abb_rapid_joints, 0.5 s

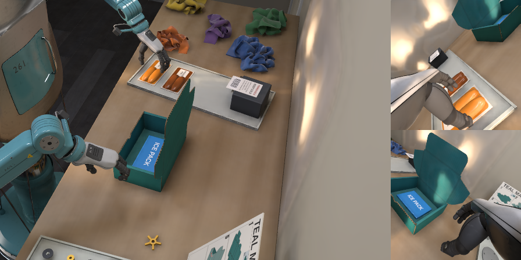R joints 34 43 -23 121 49 -82 33, 472 -209 1006, -4 21 -98, 98 22 0, 59, tips 15 9 124, 21 84 126, 4 84 125. L joints -28 68 13 128 47 -50 30, 370 366 919, 0 -5 -100, -99 13 0, 74, tips 15 -2 125, 21 -91 125, 4 -92 126. Torso joints 356. Base. Camera 838 -803 1883, -16 68 -72, 95 30 7
T_ROB_R: MoveAbsJ [33.6,43.5,-23.3,120.6,49.2,-82.0,33.1], vmax, fine, tool0;
T_ROB_R: g_MoveTo 59.4;
T_ROB_R: Set_thumb [15.2,9.4,124.4];
T_ROB_R: Set_index [21.3,83.7,125.5];
T_ROB_R: Set_middle [3.8,83.9,125.3];
T_ROB_L: MoveAbsJ [-27.6,67.7,12.9,128.0,47.0,-50.5,29.6], vmax, fine, tool0;
T_ROB_L: g_MoveTo 73.9;
T_ROB_L: Set_thumb [15.2,-2.3,124.7];
T_ROB_L: Set_index [21.4,-91.0,125.4];
T_ROB_L: Set_middle [4.4,-91.5,125.5];
Set_torso [355.7];
Set_base [0.0,0.0,0.0];

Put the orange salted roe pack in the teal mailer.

T_ROB_R: MoveAbsJ [33.6,43.4,-23.4,120.6,49.2,-82.0,33.1], vmax, fine, tool0;
T_ROB_R: g_MoveTo 59.9;
T_ROB_R: Set_thumb [15.5,9.0,124.3];
T_ROB_R: Set_index [21.2,83.8,125.5];
T_ROB_R: Set_middle [3.9,84.1,125.3];
T_ROB_L: MoveAbsJ [-23.3,64.4,4.3,123.7,41.9,-47.2,29.1], vmax, fine, tool0;
T_ROB_L: g_MoveTo 71.1;
T_ROB_L: Set_thumb [15.3,-3.3,124.7];
T_ROB_L: Set_index [21.4,-90.5,125.4];
T_ROB_L: Set_middle [4.4,-90.3,126.0];
